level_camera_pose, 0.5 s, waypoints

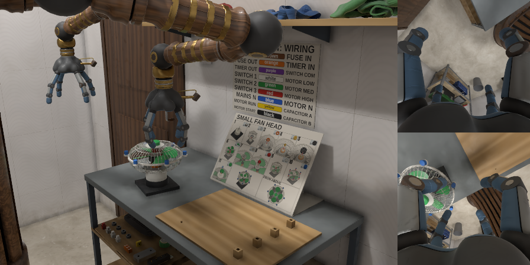R -119 385 1232, 0 100 1, -61 1 -79, 110, tips 0 -65 179, 65 0 179, 0 64 179, -64 0 179. L -573 310 1639, 0 100 0, 77 0 -64, 195, tips 0 110 179, 110 0 179, 0 -110 179, -110 0 179. Base. Camera 634, 0 28 96, 100 1 0
R470596558500600501439501421110t500500500i500500500m500500500r500500500 L357577660500600500577500436195t500500500i500500500m500500500r500500500 B500500500

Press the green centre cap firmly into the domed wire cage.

R482598540500600500439500421110
